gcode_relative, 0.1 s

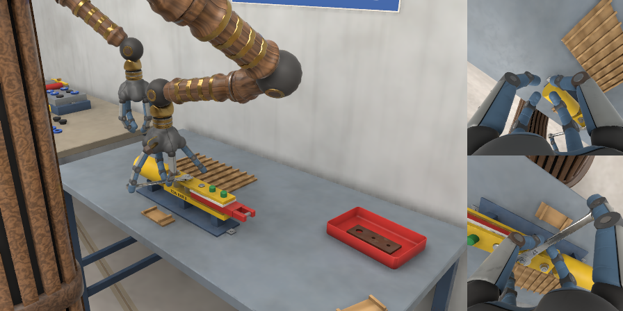R 404 116 130, 1 0 -100, 26 96 0, 12, tips 0 -15 178, 116 -5 177, 0 16 178, -129 0 171. L 513 423 208, 0 0 -100, 100 2 0, 34, tips 0 27 179, 27 0 179, 0 -27 179, -26 0 179. Base. Camera -339 -927 735, 65 65 -38, 71 -71 0

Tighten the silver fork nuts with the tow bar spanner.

T1 G91 G1 X-1.1 Y-0.7 Z0.1 A0.1 B0.1 C1.2 S0.5
